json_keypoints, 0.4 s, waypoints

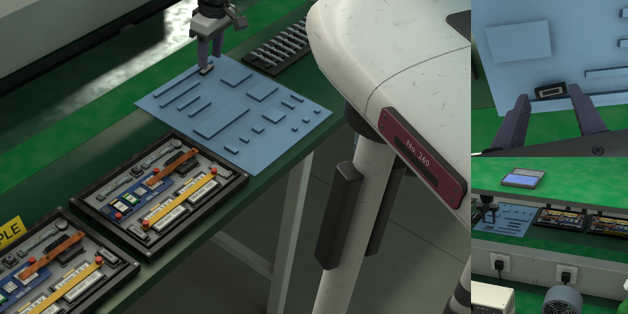R 870 -1 42, 1 1 -100, -52 86 0, 46. Base. Camera -419 656 1040, 64 -38 -67, -44 -89 7
{"arm": {"points": [869.7, -2.0, 162.3, 887.4, -29.3, 42.2, 853.5, 27.0, 42.3]}, "base": [0.0, 0.0, 0.000]}

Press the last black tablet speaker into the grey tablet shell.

{"arm": {"points": [869.7, -1.4, 154.3, 888.6, -30.9, 34.2, 852.1, 29.7, 34.4]}, "base": [-0.6, 0.2, 0.000]}
